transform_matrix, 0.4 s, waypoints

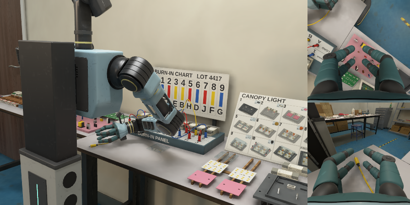R 237 113 50, -79 57 -23, 58 81 0, 21, tips 19 -18 131, 19 19 131, -19 18 131, -19 -19 131. L 361 350 234, -18 -12 -98, -58 82 0, 16, tips 19 16 131, 19 -16 131, -19 -17 131, -19 16 131. Base. Camera -656 -821 504, 80 56 -22, 58 -81 3
right matrix: -0.184 0.582 -0.792 0.237 0.130 0.813 0.567 0.113 0.974 0.002 -0.225 0.050; gripper: 0.021; thumb: 0.019 -0.018 0.131; index: 0.019 0.019 0.131; middle: -0.019 0.018 0.131; ring: -0.019 -0.019 0.131
left matrix: -0.798 -0.577 -0.176 0.361 -0.563 0.817 -0.123 0.350 0.215 0.001 -0.977 0.234; gripper: 0.016; thumb: 0.019 0.016 0.131; index: 0.019 -0.016 0.131; middle: -0.019 -0.017 0.131; ring: -0.019 0.016 0.131
base: 0.000 0.000 0.000

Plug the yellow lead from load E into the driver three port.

right matrix: -0.189 0.583 -0.790 0.237 0.132 0.812 0.568 0.113 0.973 0.003 -0.230 0.049; gripper: 0.020; thumb: 0.019 -0.017 0.131; middle: -0.019 0.017 0.131
left matrix: -0.798 -0.577 -0.173 0.361 -0.565 0.816 -0.118 0.350 0.209 0.004 -0.978 0.234; middle: -0.019 -0.016 0.131
